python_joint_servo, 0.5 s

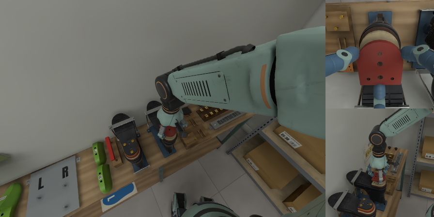R joints -38 4 120 -7 49 -52, 300 230 1039, 1 0 -100, -6 100 0, 61, tips 0 -38 146, 34 19 146, -33 19 146. Torso joints 278. Base. Camera 46 221 1519, 59 9 -80, 14 -99 0
arm.servo_j([-0.661, 0.076, 2.086, -0.119, 0.862, -0.899])
arm.gripper.move(0.061)
arm.move_thumb(0.000, -0.038, 0.146)
arm.move_index(0.034, 0.019, 0.146)
arm.move_middle(-0.033, 0.019, 0.146)
torso.move(0.278)
base.move(0.000, 0.000, 0.000)

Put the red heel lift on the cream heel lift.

arm.servo_j([-0.659, 0.086, 2.094, -0.119, 0.845, -0.900])
arm.gripper.move(0.046)
arm.move_thumb(0.000, -0.033, 0.145)
arm.move_index(0.028, 0.015, 0.144)
arm.move_middle(-0.027, 0.014, 0.144)
